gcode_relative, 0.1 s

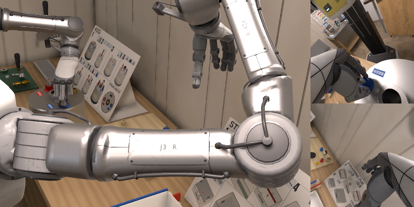R 499 -333 538, 0 0 -100, 100 0 0, 104, tips 9 -10 133, 25 112 135, 7 113 135, -11 113 131. L 606 259 227, 0 0 -100, 85 53 0, 19, tips 15 -31 134, 26 -66 136, 7 -67 135, -11 -46 60. Base. Camera -367 -786 980, 73 50 -48, 58 -82 3

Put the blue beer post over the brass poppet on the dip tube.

T2 G91 G1 X0.0 Y0.2 Z-0.9 A0.2 B0.0 C5.9 S19.9
T2 M100 (index) 0.0 -1.0 0.1
